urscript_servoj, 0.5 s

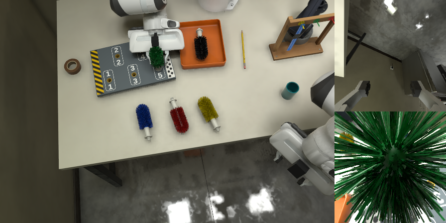R joints -65 32 53 152 123 32 -9, 460 -308 56, 60 60 -53, 71 -71 0, 33. L joints 50 0 -36 158 6 -3 2, 516 263 170, 40 -9 -91, 10 99 -5, 70. Camera 826 150 1013, -23 -29 -93, -68 73 -6
servoj([-1.1401, 0.5635, 0.9314, 2.6525, 2.1538, 0.5616, -0.1620]) # right
rq_move(150) # right
servoj([0.8667, 0.0046, -0.6338, 2.7640, 0.1070, -0.0516, 0.0414]) # left
rq_move(31) # left

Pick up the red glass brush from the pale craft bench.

servoj([-0.9288, 0.5246, 0.6880, 2.5079, 1.1261, 0.7598, 0.3807]) # right
